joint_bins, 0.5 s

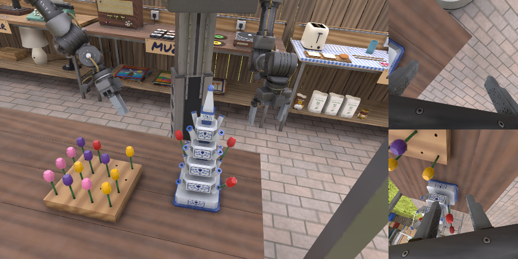R joints 48 81 -121 122 13 -16 9, 295 -374 219, 44 40 -80, -90 21 -39, 43. L joints 10 -3 -20 104 0 -114 20, 440 125 223, 0 0 -100, 0 100 0, 110. Torso joints 933. Camera 1062 -361 691, -76 26 -59, 27 96 7

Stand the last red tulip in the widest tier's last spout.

152 127 148 73 55 182 208 99 128 128 128 128 128 128 128 255 128
